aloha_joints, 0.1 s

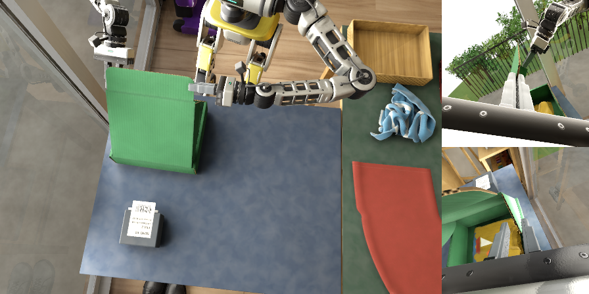R joints 90 74 -84 132 51 -58 62, 484 -233 234, 80 18 -58, 16 -98 -8, 21. L joints 77 60 -78 122 -20 15 65, 424 27 314, 26 -97 0, -73 -20 -65, 2. Torso joints 375. Base. Camera 819 286 1220, -27 -12 -96, -39 92 0
[1.336, 1.044, -1.355, 2.122, -0.352, 0.254, 1.133, 0.02, 1.566, 1.295, -1.460, 2.309, 0.886, -1.019, 1.086, 0.19, 0.375, 0.000, 0.000, 0.000]

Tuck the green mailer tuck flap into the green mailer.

[1.340, 1.046, -1.361, 2.127, -0.355, 0.245, 1.136, 0.00, 1.631, 1.304, -1.435, 2.257, 1.099, -1.066, 0.897, 0.13, 0.375, 0.000, 0.000, 0.000]
